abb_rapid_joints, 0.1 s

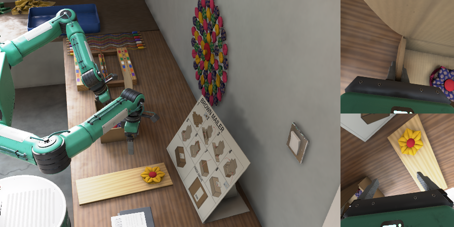R joints 108 48 -102 91 102 -91 61, 633 -300 927, 0 1 -100, -33 -95 -1, 110. L joints 108 28 -117 113 67 -65 93, 599 93 821, 48 1 -88, 2 -100 0, 9. Torso joints 482. Base. Camera 477 -1476 1963, 20 77 -60, 97 -23 3
T_ROB_R: MoveAbsJ [107.9,47.7,-102.1,90.6,102.3,-90.9,60.8], vmax, fine, tool0;
T_ROB_R: g_MoveTo 110.0;
T_ROB_L: MoveAbsJ [108.4,28.4,-117.4,113.5,67.0,-65.5,93.2], vmax, fine, tool0;
T_ROB_L: g_MoveTo 9.3;
Set_torso [482.4];
Set_base [0.0,0.0,0.0];

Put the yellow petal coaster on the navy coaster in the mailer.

T_ROB_R: MoveAbsJ [105.1,48.4,-102.1,83.1,100.0,-90.2,52.7], vmax, fine, tool0;
T_ROB_L: MoveAbsJ [108.1,28.3,-117.8,113.9,64.8,-65.5,94.8], vmax, fine, tool0;
T_ROB_L: g_MoveTo 7.8;
Set_base [0.0,-0.2,0.0];
